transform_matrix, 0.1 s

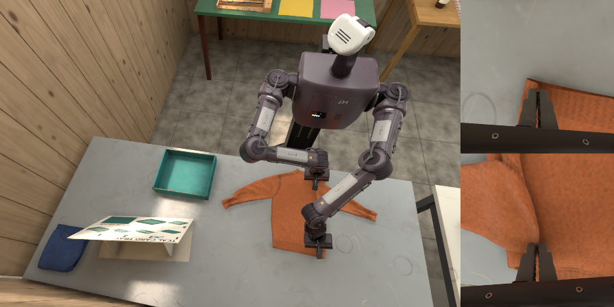R 300 48 25, 0 21 -98, 1 -98 -21, 4. L 629 76 26, 28 34 -90, 6 -94 -34, 3. Base. Camera 840 -258 1231, -46 -11 -88, -18 98 -3
right matrix: 1.000 0.010 -0.004 0.300 0.011 -0.977 0.211 0.048 -0.002 -0.211 -0.977 0.025; gripper: 0.004
left matrix: 0.957 0.064 0.282 0.629 -0.038 -0.939 0.341 0.076 0.286 -0.337 -0.897 0.026; gripper: 0.003
base: 0.000 0.000 0.000

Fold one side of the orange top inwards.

right matrix: 1.000 0.010 -0.004 0.300 0.011 -0.977 0.211 0.045 -0.002 -0.211 -0.978 0.026; gripper: 0.006
left matrix: 0.957 0.063 0.282 0.629 -0.038 -0.939 0.342 0.073 0.286 -0.338 -0.897 0.026; gripper: 0.005
